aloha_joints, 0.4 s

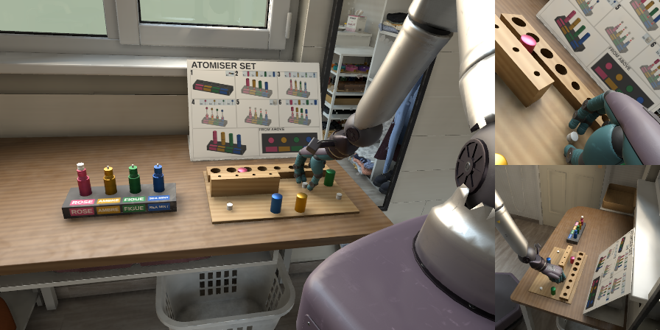R joints 39 56 12 103 -46 -18 13, 551 -194 26, 7 0 -100, 100 0 7, 22, tips 15 29 124, 24 66 125, 7 65 125, -10 40 65, -21 39 59. Torso joints 678. Camera -31 339 479, 76 -45 -47, -48 -87 7
[0.689, 0.985, 0.205, 1.793, -0.802, -0.317, 0.219, 0.23, 0.015, 0.029, 0.124, 0.024, 0.066, 0.125, 0.007, 0.065, 0.125, -0.010, 0.040, 0.065, -0.021, 0.039, 0.059, 0.678]

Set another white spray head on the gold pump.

[0.687, 0.988, 0.201, 1.792, -0.799, -0.320, 0.216, 0.19, 0.015, 0.032, 0.124, 0.024, 0.062, 0.125, 0.007, 0.061, 0.125, -0.010, 0.040, 0.066, -0.021, 0.039, 0.059, 0.678]
